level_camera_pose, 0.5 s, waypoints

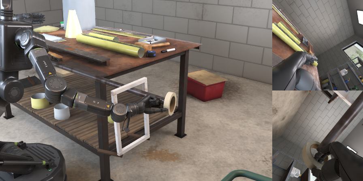R 131 630 1336, 98 0 -21, 21 -8 97, 11, tips 16 34 124, 24 61 125, 7 60 125, -10 43 56, -22 42 51. L -668 322 2126, 80 -8 -60, -60 -7 -80, 96, tips 15 12 123, 21 -106 124, 4 -106 125, -13 -107 122, -28 -104 102. Camera 1410, 0 38 93, 100 1 0
R533658584598500479521492597011t500500500i500500500m500500500r500500500l500500500 L333580781580492440440493420096t500500500i500500500m500500500r500500500l500500500

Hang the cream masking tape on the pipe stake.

R519661597596494474524480595000t504520493i499493497m498489495
